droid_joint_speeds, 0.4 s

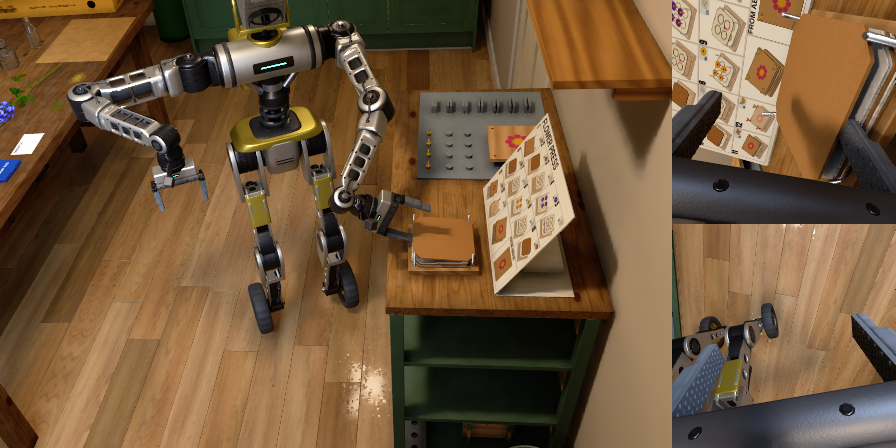R joints 90 89 -98 131 -95 84 -137, 299 -340 124, 0 0 -100, 0 -100 0, 110. L joints 79 3 -113 48 38 -100 32, 614 224 105, 36 85 -38, -15 -35 -93, 102. Torso joints 463. Base. Camera 1783 -289 1253, -72 18 -67, 31 95 -8

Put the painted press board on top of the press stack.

[0.00, 0.00, 0.00, 0.00, 0.00, 0.00, 0.00, 0.00, -0.01, -0.06, 0.02, 0.02, 0.00, -0.07, 0.02, 0.07, 0.000, 0.000, 0.000, 0.000]
